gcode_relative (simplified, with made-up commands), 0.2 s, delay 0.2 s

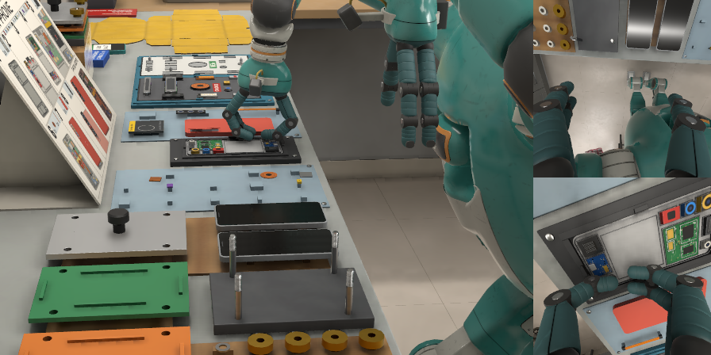R 417 -232 4, 10 -3 -99, 96 -27 11, 11, tips 0 -13 126, 12 15 130, -12 14 130. L 292 229 200, 0 0 -100, 0 -100 0, 126, tips 0 75 145, 12 -74 147, -12 -74 147. Base. Camera 561 1205 526, -10 -92 -38, -99 11 1

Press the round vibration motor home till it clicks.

T1 G91 G1 X-0.7 Y-0.2 Z-1.4 A0.0 B0.0 C0.0 S14.4
T1 M100 (thumb) 0.0 -1.3 1.0
